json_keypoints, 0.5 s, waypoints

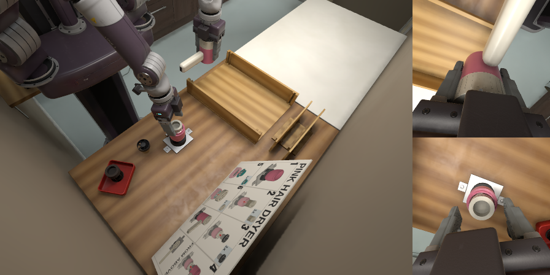R 431 24 971, 17 10 -98, 50 -87 0, 72. L 334 285 1054, -1 0 -100, -98 -19 0, 58. Base. Camera 752 -204 1551, -31 39 -87, 73 68 5
{"right": {"points": [411.0, 12.4, 1088.6, 408.4, 63.7, 970.8, 454.3, -16.0, 971.0]}, "left": {"points": [334.7, 283.9, 1173.9, 295.8, 277.0, 1054.1, 372.4, 292.1, 1053.7]}, "base": [0.0, 0.0, 0.000]}

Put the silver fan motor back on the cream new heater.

{"right": {"points": [386.5, -53.2, 1111.7, 386.8, -4.7, 992.7, 410.4, -93.6, 992.0]}, "left": {"points": [334.4, 283.7, 1174.3, 300.4, 277.6, 1054.4, 367.4, 290.8, 1054.2]}, "base": [0.2, -0.1, 0.000]}
